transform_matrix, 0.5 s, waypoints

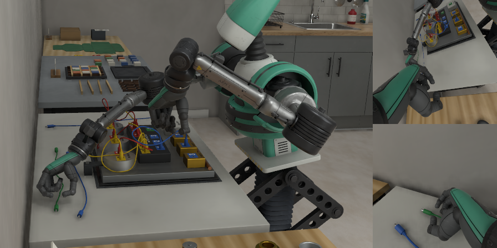R 679 158 23, 2 54 -84, 100 -1 2, 11, tips 17 28 107, 17 66 108, 6 44 74, -10 40 66, -22 39 59. L 401 370 261, -14 17 -98, -32 93 20, 11, tips 17 -28 106, 17 -66 108, 6 -43 74, -10 -41 66, -21 -39 60. Base. Camera 708 1620 680, -24 -93 -29, -97 24 4
right matrix: 0.000 1.000 0.018 0.679 0.844 -0.010 0.537 0.158 0.537 0.016 -0.843 0.023; gripper: 0.011; thumb: 0.017 0.028 0.107; index: 0.017 0.066 0.108; middle: 0.006 0.044 0.074; ring: -0.010 0.040 0.066; little: -0.022 0.039 0.059
left matrix: -0.939 -0.315 -0.139 0.401 -0.336 0.927 0.166 0.370 0.076 0.203 -0.976 0.261; gripper: 0.011; thumb: 0.017 -0.028 0.106; index: 0.017 -0.066 0.108; middle: 0.006 -0.043 0.074; ring: -0.010 -0.041 0.066; little: -0.021 -0.039 0.060
base: 0.000 0.000 0.000

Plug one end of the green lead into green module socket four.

right matrix: 0.052 0.998 0.037 0.683 0.843 -0.064 0.534 0.173 0.535 0.004 -0.845 0.012; thumb: 0.016 0.028 0.106; little: -0.021 0.039 0.059
left matrix: -0.939 -0.315 -0.139 0.401 -0.336 0.927 0.167 0.370 0.076 0.203 -0.976 0.261; gripper: 0.012; middle: 0.006 -0.044 0.074
